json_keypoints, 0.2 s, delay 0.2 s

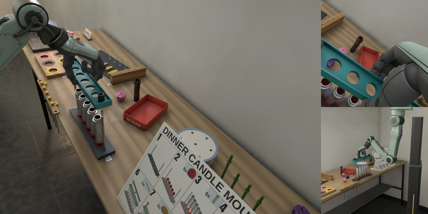R 509 -177 255, 0 0 -100, 92 -40 0, 49, tips 19 23 149, 31 90 150, 8 90 150, -13 52 67. Base. Camera 41 -715 689, 71 35 -61, 52 -85 11
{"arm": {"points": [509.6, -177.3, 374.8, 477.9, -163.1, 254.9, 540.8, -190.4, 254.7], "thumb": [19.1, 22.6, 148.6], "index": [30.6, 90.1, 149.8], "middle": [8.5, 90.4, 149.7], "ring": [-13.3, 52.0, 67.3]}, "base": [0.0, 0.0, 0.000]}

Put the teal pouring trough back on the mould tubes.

{"arm": {"points": [508.7, -178.1, 359.7, 483.2, -166.9, 239.9, 532.7, -188.7, 239.6], "thumb": [20.3, 42.1, 144.7], "index": [29.6, 79.7, 148.0], "middle": [8.2, 79.8, 146.9], "ring": [-13.3, 52.1, 67.4]}}
